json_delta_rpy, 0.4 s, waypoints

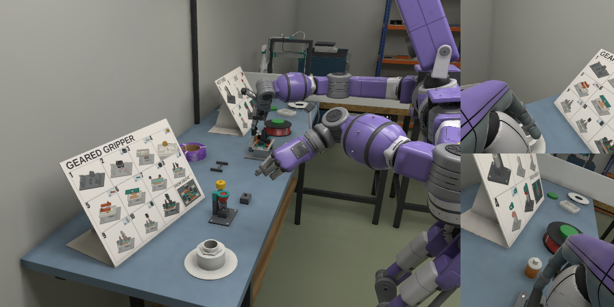R 684 -252 128, 26 0 -97, 0 -100 0, 19, tips 14 23 125, 15 69 125, 6 45 63, -10 42 56. L 498 372 227, 66 -24 -71, -35 -94 0, 16, tips 14 -25 124, 15 -69 125, 6 -44 74, -10 -40 66. Base. Camera 303 1261 657, 28 -88 -39, -95 -31 0

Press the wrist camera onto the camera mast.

{"right": {"position": {"x": -4.8, "y": -1.6, "z": 20.0}, "rotation": {"roll": 0.0, "pitch": 0.2, "yaw": 0.0}, "grip": 0.46, "thumb": {"thumb_x": 0.2, "thumb_y": -17.9, "thumb_z": -0.2}, "index": {"index_x": 0.0, "index_y": 19.6, "index_z": 0.1}, "middle": {"middle_x": 0.0, "middle_y": -0.4, "middle_z": 7.1}, "ring": {"ring_x": 0.0, "ring_y": -2.4, "ring_z": 7.0}}, "left": {"position": {"x": -0.7, "y": -0.8, "z": 0.1}, "thumb": {"thumb_x": 0.1, "thumb_y": 0.0, "thumb_z": 0.0}, "index": {"index_x": -0.3, "index_y": 1.2, "index_z": 0.3}, "middle": {"middle_x": -0.1, "middle_y": 0.7, "middle_z": -0.8}, "ring": {"ring_x": -0.2, "ring_y": -0.1, "ring_z": -0.2}}, "base": {"forward": 0.1, "left": 0.1, "turn_left": 0.0}}
